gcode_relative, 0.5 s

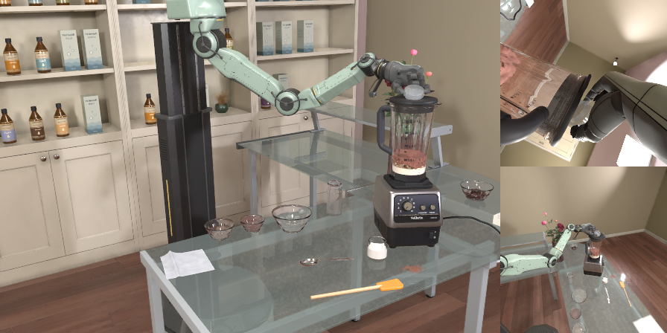R 894 155 528, 56 -80 -22, 82 58 0, 38, tips 20 17 149, 19 94 150, 8 54 76, -13 52 67. Camera 1583 -1383 778, -65 70 -29, 74 68 -4

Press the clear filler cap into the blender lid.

G91 G1 X-4.0 Y4.3 Z-9.1 A8.7 B6.1 C0.6 S21.0
